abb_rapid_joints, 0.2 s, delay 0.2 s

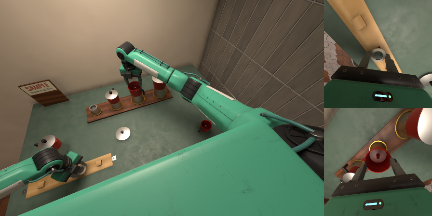R joints 60 9 -51 65 48 -103 71, 710 -66 173, 0 0 -100, -50 -87 0, 72. L joints 52 69 -94 125 -126 67 114, 364 321 32, 1 0 -100, 76 -65 1, 45. Torso joints 789. Base. Camera 123 -24 719, 53 -21 -82, -36 -93 0
T_ROB_R: MoveAbsJ [60.2,8.6,-51.4,64.9,48.2,-103.2,70.7], vmax, fine, tool0;
T_ROB_R: g_MoveTo 72.0;
T_ROB_L: MoveAbsJ [52.2,68.8,-94.4,124.9,-126.5,66.6,113.6], vmax, fine, tool0;
T_ROB_L: g_MoveTo 45.0;
Set_torso [788.7];
Set_base [0.0,0.0,0.0];

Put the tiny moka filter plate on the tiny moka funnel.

T_ROB_R: MoveAbsJ [63.6,10.8,-58.7,64.7,55.2,-99.6,24.8], vmax, fine, tool0;
T_ROB_L: MoveAbsJ [52.2,68.8,-94.4,124.8,-126.5,66.5,113.6], vmax, fine, tool0;
T_ROB_L: g_MoveTo 36.2;
Set_base [-0.1,0.1,0.0];
